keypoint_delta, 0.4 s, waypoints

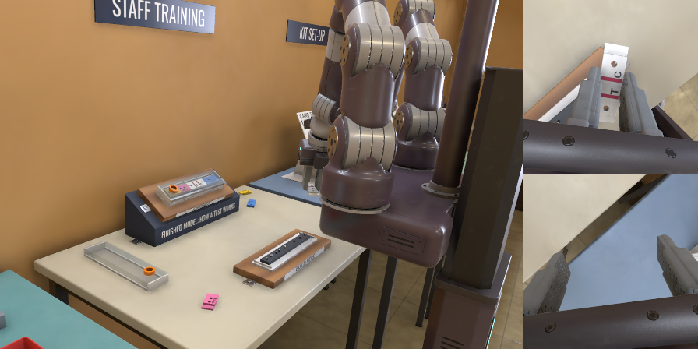R 304 346 1370, -36 93 11, -43 -27 86, 94. L 158 338 1100, -4 95 32, 99 1 10, 23. Base. Camera 500, 2 28 96, 100 -8 0

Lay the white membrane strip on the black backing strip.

R500500500500500500500500500 L429561451532500478548501514 B500500500
